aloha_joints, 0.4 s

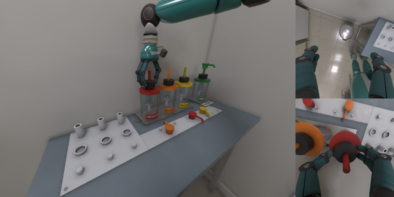R joints 85 82 -77 94 98 -81 -59, 480 -381 185, 0 1 -100, 1 100 1, 59, tips 0 -39 146, 12 38 146, -12 38 146. L joints 116 74 -86 88 -68 97 -52, 490 290 370, 0 0 -100, 0 -100 0, 126, tips 0 75 145, 12 -74 147, -12 -74 147. Torso joints 474. Base. Head -45 24. Camera 174 -65 296, 65 -64 -41, -70 -71 0
[2.025, 1.295, -1.502, 1.533, -1.186, 1.698, -0.899, 1.00, 0.000, 0.075, 0.145, 0.012, -0.074, 0.147, -0.012, -0.074, 0.147, 1.478, 1.428, -1.340, 1.639, 1.719, -1.411, -1.035, 0.47, 0.000, -0.039, 0.146, 0.012, 0.038, 0.146, -0.012, 0.038, 0.146, 0.474, 0.000, 0.000, 0.000, -0.779, 0.418]

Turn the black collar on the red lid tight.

[2.022, 1.294, -1.503, 1.532, -1.186, 1.697, -0.900, 1.00, 0.000, 0.075, 0.145, 0.012, -0.074, 0.147, -0.012, -0.074, 0.147, 1.461, 1.419, -1.318, 1.630, 1.714, -1.420, -1.937, 0.47, 0.000, -0.039, 0.146, 0.012, 0.038, 0.146, -0.012, 0.038, 0.146, 0.474, 0.000, 0.000, 0.000, -0.777, 0.419]
